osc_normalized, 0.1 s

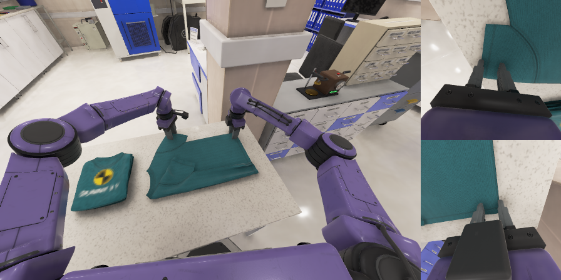R 597 -165 15, 0 0 -100, 98 18 0, 32. L 620 145 15, 1 0 -100, -93 37 -1, 32. Base. Head -5 50. Camera 126 -7 540, 64 -6 -76, -9 -100 0

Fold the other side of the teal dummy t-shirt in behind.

[0.000, 0.000, 0.000, 0.000, 0.000, 0.000, 0.32, 0.000, 0.000, 0.000, 0.000, 0.000, 0.000, 0.32, 0.000, 0.000, 0.000, 0.000, 0.000]
